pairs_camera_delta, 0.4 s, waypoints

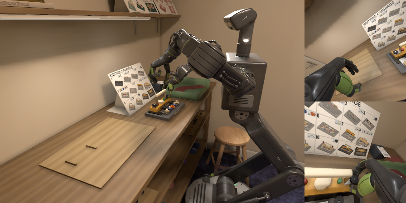R 104 -44 1452, -16 95 25, -56 -30 77, 28, tips 15 26 124, 24 68 125, 7 69 126, -10 40 61, -22 40 54. L 38 -99 980, 2 93 37, 95 9 -29, 31, tips 15 -23 124, 24 -69 125, 6 -70 125, -10 -40 66, -21 -39 60. Base. Camera 574, -1 -93 -37

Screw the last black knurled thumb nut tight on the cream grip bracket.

R: position x=+2 y=+0 z=+0 rotation rx=-0.5 ry=-40.9 rz=-15.9 grip=+1 thumb thumb_x=+0 thumb_y=+0 thumb_z=+0 index index_x=+0 index_y=+0 index_z=+0 middle middle_x=+0 middle_y=+0 middle_z=+0 ring ring_x=+0 ring_y=+0 ring_z=+3 little little_x=+0 little_y=-1 little_z=+4 | L: position x=+1 y=-1 z=+1 grip=+1 thumb thumb_x=+0 thumb_y=+0 thumb_z=+0 middle middle_x=+0 middle_y=+0 middle_z=-1 ring ring_x=+0 ring_y=+0 ring_z=+0 little little_x=+0 little_y=+0 little_z=+0 | base forward=+0 left=+0 turn_left=+0.0
